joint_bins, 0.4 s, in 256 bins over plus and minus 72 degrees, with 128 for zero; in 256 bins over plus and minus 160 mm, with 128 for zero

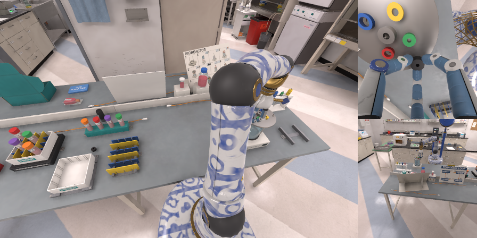R joints -4 25 -61 96 23 73 171, 384 -291 206, -1 1 -100, -60 80 1, 18, tips 0 -17 146, 15 8 146, -14 8 146. Torso joints 527. Base. Head -12 48. Camera 17 134 690, 66 -14 -74, -21 -98 0

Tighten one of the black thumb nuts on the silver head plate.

124 131 121 128 132 129 129 7 128 128 128 128 128 128 128 128 128 128 128 128 128 128 128
